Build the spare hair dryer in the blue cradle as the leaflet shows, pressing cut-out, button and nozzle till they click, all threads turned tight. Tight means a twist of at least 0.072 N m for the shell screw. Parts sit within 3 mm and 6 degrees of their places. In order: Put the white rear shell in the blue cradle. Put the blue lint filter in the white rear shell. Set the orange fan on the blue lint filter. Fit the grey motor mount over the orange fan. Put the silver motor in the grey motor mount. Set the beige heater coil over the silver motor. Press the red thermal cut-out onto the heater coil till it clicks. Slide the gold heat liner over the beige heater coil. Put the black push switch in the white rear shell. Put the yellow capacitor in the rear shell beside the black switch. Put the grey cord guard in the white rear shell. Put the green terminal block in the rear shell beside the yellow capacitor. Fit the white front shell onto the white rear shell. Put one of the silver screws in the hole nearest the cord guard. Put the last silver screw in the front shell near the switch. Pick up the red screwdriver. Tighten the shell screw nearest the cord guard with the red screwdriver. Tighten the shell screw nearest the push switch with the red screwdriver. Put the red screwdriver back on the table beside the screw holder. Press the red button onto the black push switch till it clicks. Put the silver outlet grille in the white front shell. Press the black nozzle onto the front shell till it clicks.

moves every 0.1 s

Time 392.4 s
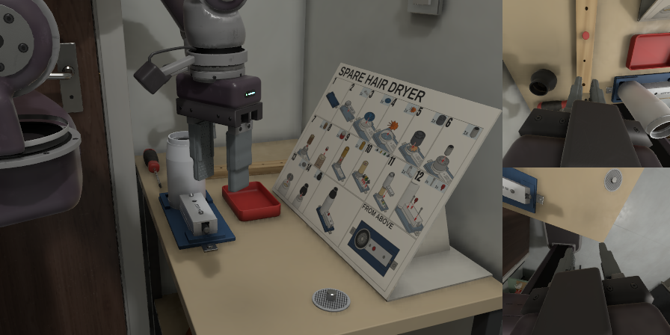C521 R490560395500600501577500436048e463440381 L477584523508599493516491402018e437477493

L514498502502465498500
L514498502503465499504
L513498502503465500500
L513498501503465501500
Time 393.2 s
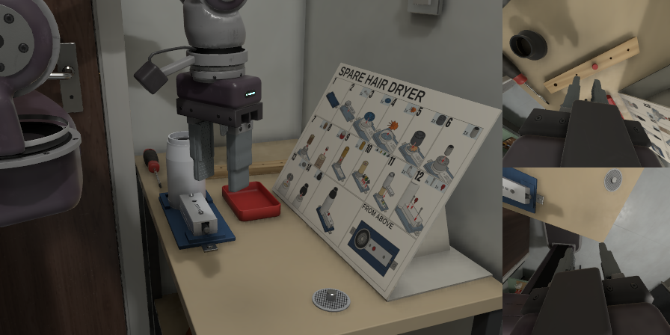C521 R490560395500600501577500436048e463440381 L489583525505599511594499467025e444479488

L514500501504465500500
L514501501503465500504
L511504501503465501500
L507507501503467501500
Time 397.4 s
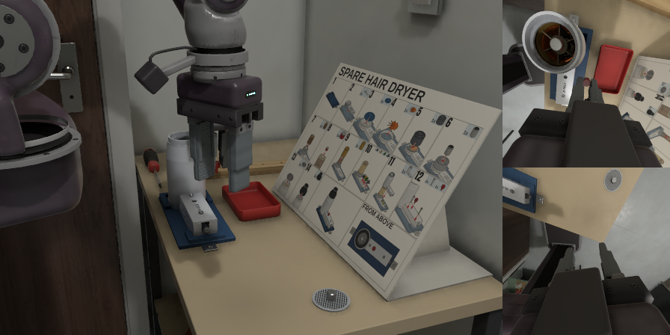C521 R490560395500600501577500436048e463440381 L484582472494598518595500533013e447469455

L470508471
L473519485
L484521494
L495517498
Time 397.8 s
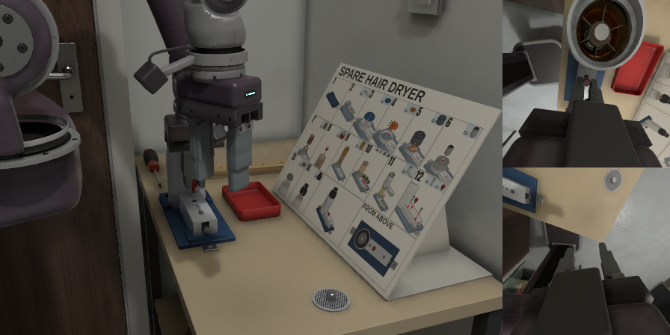C521 R490560395500600501577500436048e463440381 L474589463494598517594500533013e446470450

L499510500
L499504500
L499501500
hold
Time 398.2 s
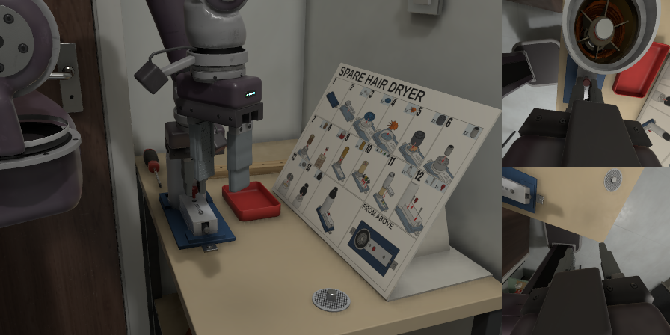C521 R490560395500600501577500436048e463440381 L474591463494598517595500533013e447472450

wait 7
L498499500
hold
hold
hold
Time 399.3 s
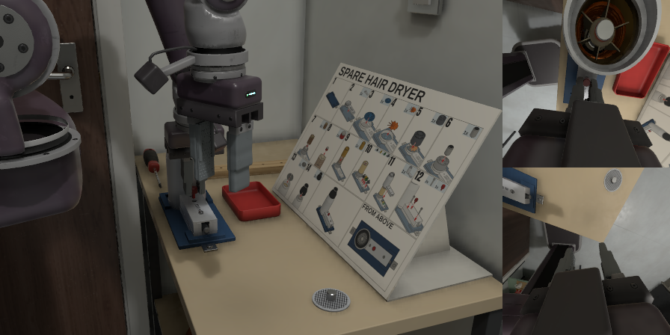C521 R490560395500600501577500436048e463440381 L474591463494598517594500533013e447472450

L499502501
L498505501499500499500
L498506501
L498505501
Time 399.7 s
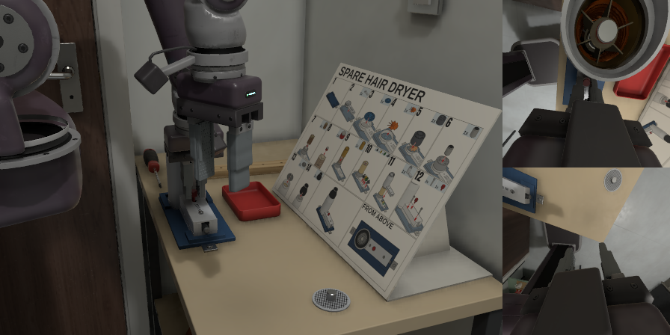C521 R490560395500600501577500436048e463440381 L474593464494599516594500533013e447473451

L499506500
L500505500
hold
L499502500
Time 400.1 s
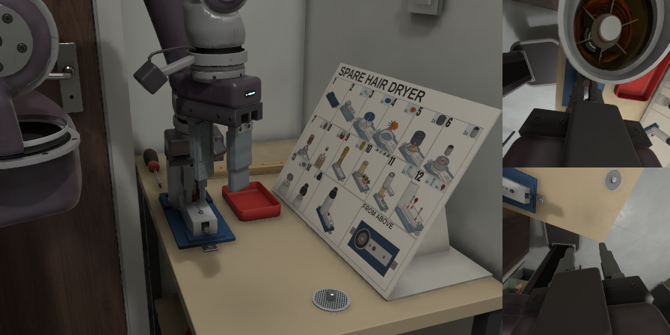C521 R490560395500600501577500436048e463440381 L474595464494598516594500533013e448475451

hold
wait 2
L499504500
L499507500
L499509500
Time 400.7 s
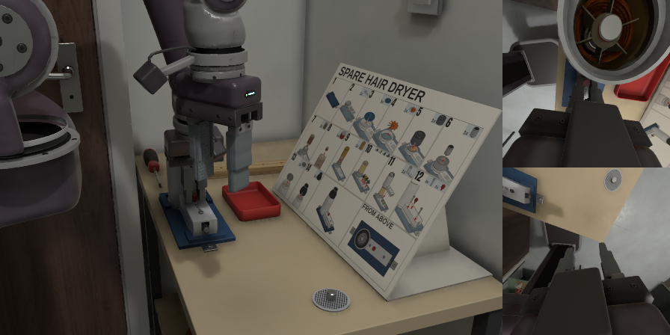C521 R490560395500600501577500436048e463440381 L474595464494598517594500533013e448475451

L499510500
hold
hold
L499508500
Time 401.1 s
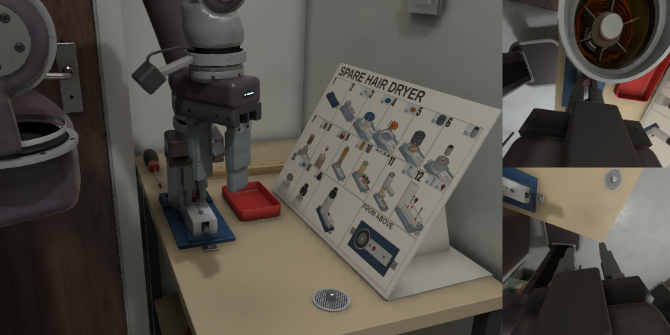C521 R490560395500600501577500436048e463440381 L474595464494598517594500533014e448475451

L499506501
L499505501
L499504500
hold
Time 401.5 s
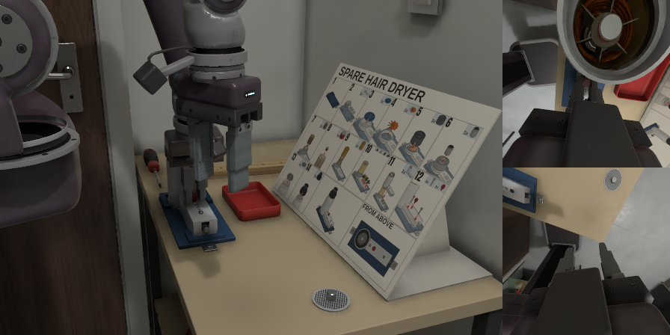C521 R490560395500600501577500436048e463440381 L474595464494598517594500533014e448475451

hold
hold
L499502500
L499500500500500500510
hold
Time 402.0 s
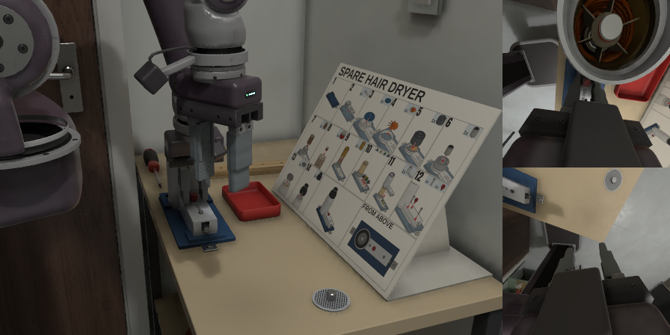C521 R490560395500600501577500436048e463440381 L474595464494598517594500533024e448475451

hold
hold
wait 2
R508507501499500500496 L499487500
R519515503499500500491 L497474500
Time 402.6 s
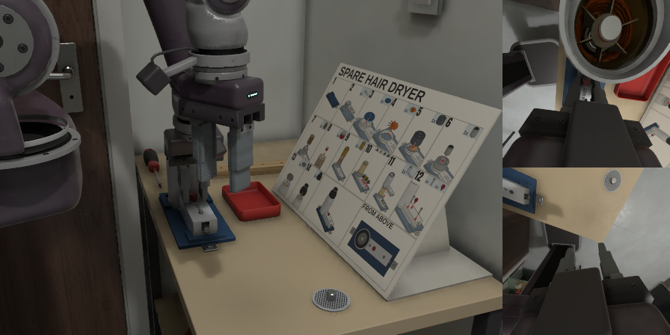C521 R492561395500600500577500436044e465441382 L474593464495598517594500533024e447473451

R529521505500501500500 L490464502499501500500
R535526505501501499495 L481460503498502500500
R537528505500501499500e523514506 L469463505497504500500e471463505
R538528505500501499494 L458470507497504500500
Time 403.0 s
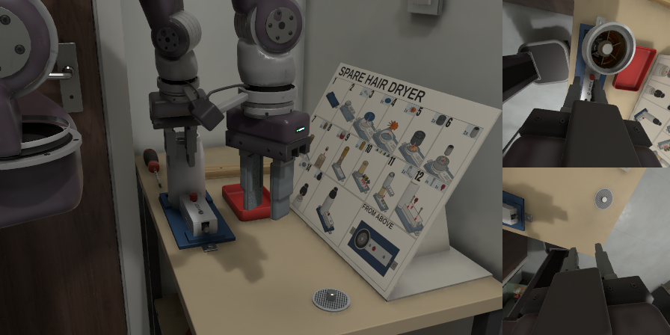C521 R506572398500600500577500436034e480451387 L467577465496599514596499529024e436458452

R538528506 L452474508497504500500
R538529506500501499500 L452475510497505500500
R534531505500502499500 L452477513497505500500
R528532504 L453479516497505501500
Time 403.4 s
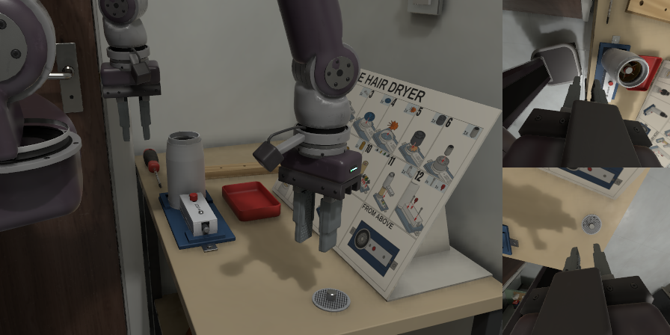C521 R521583400499600500576501434028e495465390 L449567468499599510597499523024e418446455

R516528503 L454480521496505501500
R505522501 L456481526496505501500
R500513500e511509504 L457483530497505501500e480493504
R499506500e507503503 L459485532497505501500e474491507
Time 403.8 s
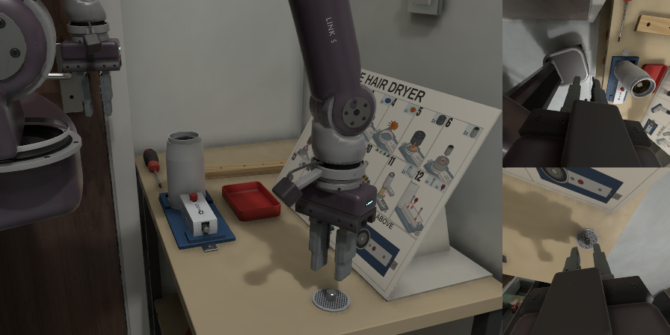C521 R527595401499600500575501434028e502474392 L428558480500600504599500515024e402438458

Re502501502 L463490531497505500500e481496506
L468496526498505501500e488501508
L479506517e500504514
L490514508500501501500e508507518
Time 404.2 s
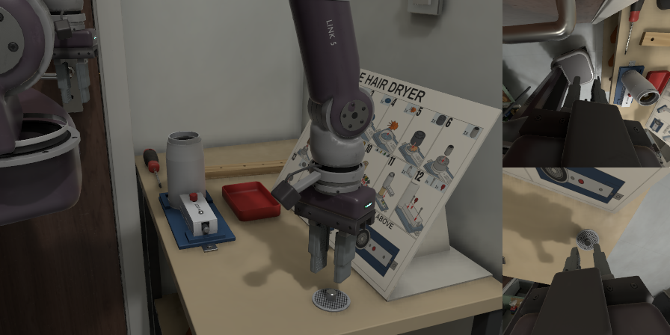C521 R527596401500600500575500434028e502474392 L415557490501600500600499509024e397438463

L496511503
hold
hold
hold
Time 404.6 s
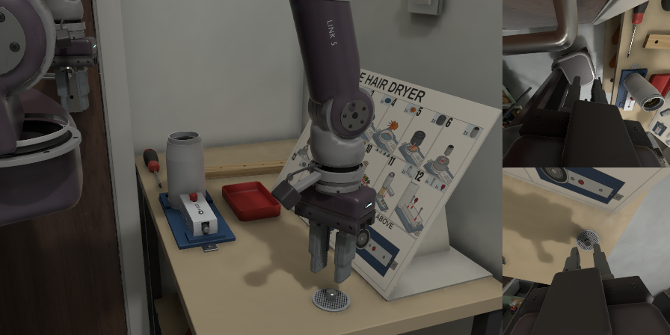C521 R527596401500600500575500434028e502474392 L414560491500600500600500508024e398439466

hold
L499500500
hold
hold
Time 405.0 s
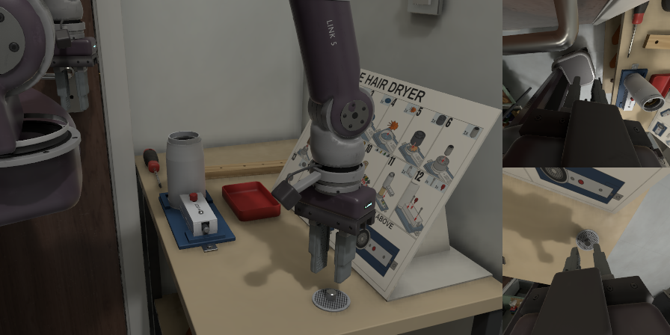C521 R527596401500600500575500434028e502474392 L414560491500600500600500508024e398439466

R499499500
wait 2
R501510499
R502520499
R501521499
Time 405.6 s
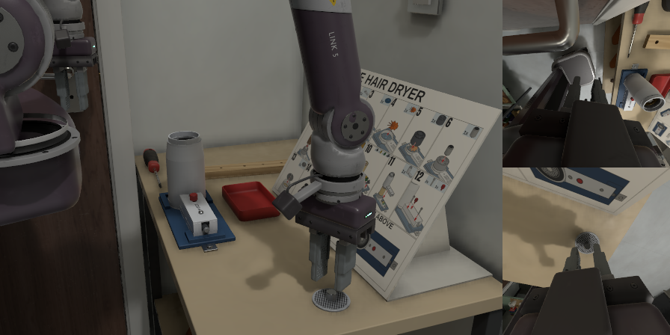C521 R527600401500600500575500434028e504478393 L414560491500600500600500508024e398439466

R500517499500500499500
R499510499
hold
hold
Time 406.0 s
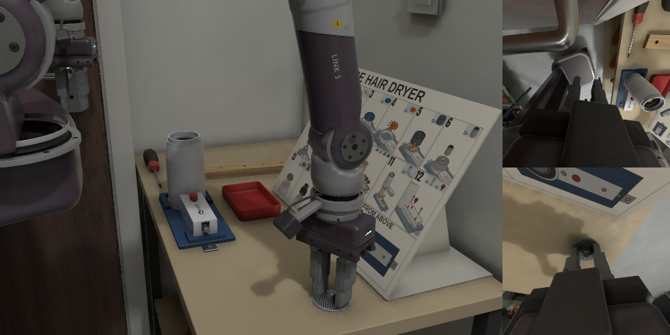C521 R528605401500600500575500434028e506482393 L414560491500600500600500508024e398439466

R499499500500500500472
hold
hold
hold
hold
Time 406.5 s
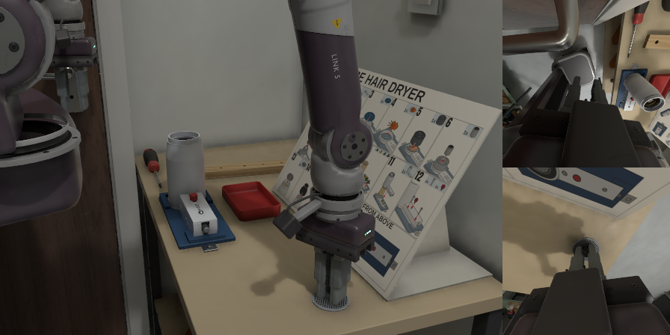C521 R528605401500600500575500434012e506482393 L414560491500600500600500508024e398439466

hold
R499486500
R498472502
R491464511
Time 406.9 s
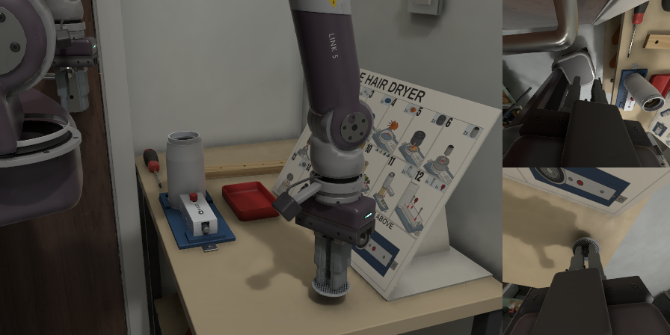C521 R528600401501600500575500434012e504477393 L414560491500600500600500508024e398439466

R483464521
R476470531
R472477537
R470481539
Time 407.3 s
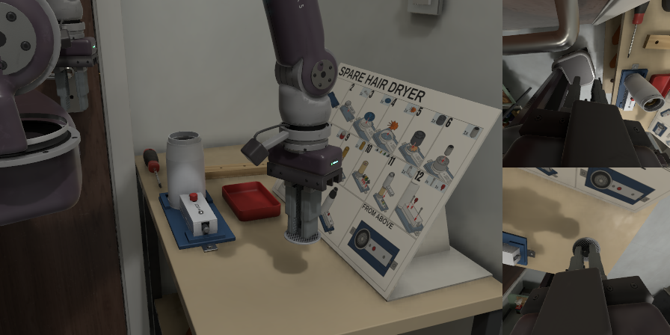C521 R517586416501600499575499434014e493466400 L414560491500600500600500508024e398439466

R469482540
R469481540
R469481539
R469482539
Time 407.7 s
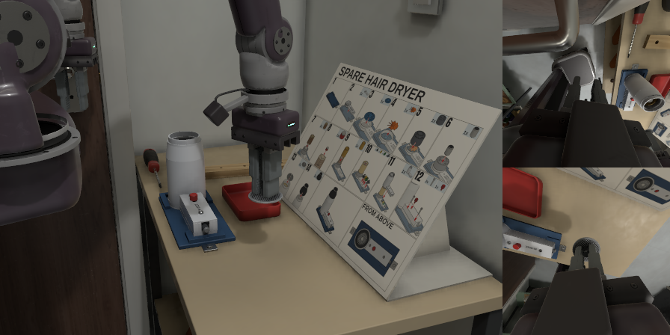C521 R503578433501600499575499434013e481460408 L414560491500600500600500508024e398439466

R469482540
R469481540
R469481539
R469481539
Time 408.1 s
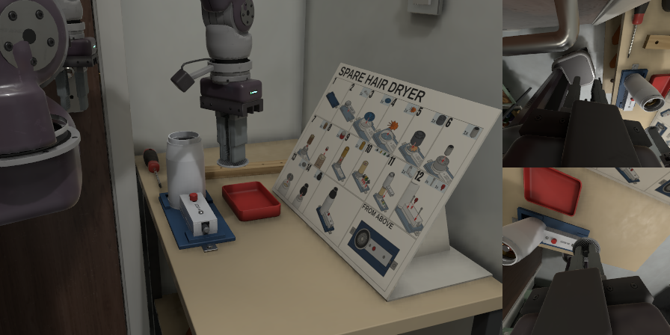C521 R490570450501600499575498434013e470457415 L414560492500600500600500508024e398439466

R469482539
R469482539
R469481540
R469481539
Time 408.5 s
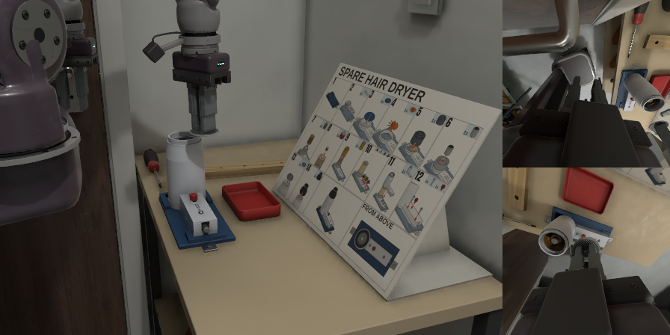C521 R477562467501600499575498434013e460456420 L414560492500600500600500508024e398439466

R471484538
R476497531
R482511523
R490516512
